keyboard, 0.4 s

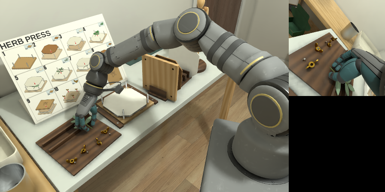R -200 557 560, 0 100 0, -63 0 -78, 15, tips 13 25 104, 18 53 105, 3 53 105. Base. Camera 586, -2 61 79, 100 2 0

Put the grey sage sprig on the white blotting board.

> f1 x6 thumb 0 3 0 index 0 -6 0 middle 0 -5 0
